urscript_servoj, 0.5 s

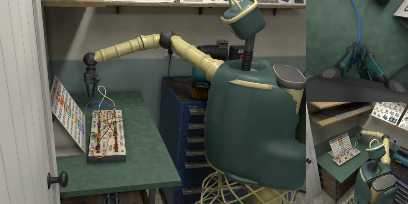R joints 114 37 49 72 -63 -73 -103, 912 -357 82, 1 0 -100, 80 61 0, 11. Torso joints 595. Base. Camera 211 1372 813, 16 -91 -38, -98 -19 4
servoj([1.9943, 0.6516, 0.8590, 1.2637, -1.1063, -1.2725, -1.7986])
rq_move(231)
set_torso([0.595])
set_base([0.000, 0.000, 0.0000])

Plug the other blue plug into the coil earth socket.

servoj([2.1930, 0.6395, 0.7316, 1.4783, -1.1747, -1.2981, -1.1795])
rq_move(239)
set_base([0.000, 0.000, 0.0004])
